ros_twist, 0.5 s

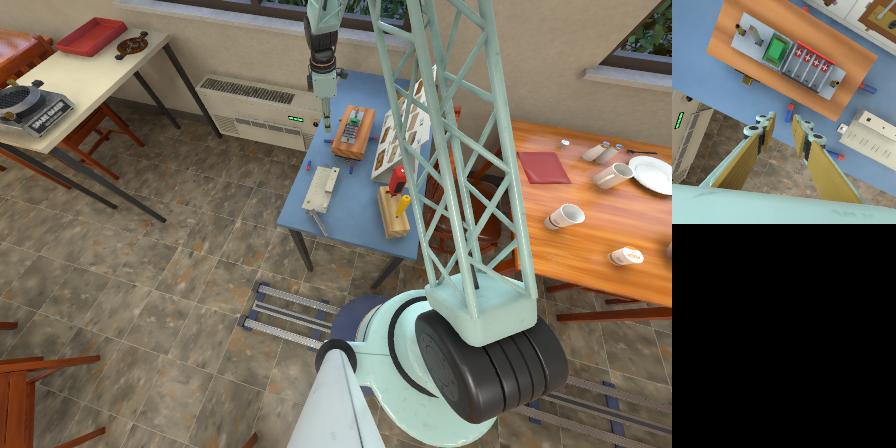R 856 302 94, 1 -2 -100, -99 -14 -1, 34. Base. Camera 41 214 793, 43 3 -90, 6 -100 0

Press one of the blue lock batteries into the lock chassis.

twist: {linear: {x: -0.017, y: -0.020, z: -0.037}, angular: {x: 0.03, y: -0.01, z: -0.20}}
gripper: {position: 0.034}
cmd_vel: {linear: {x: 0.000, y: 0.000}, angular: {z: 0.000}}
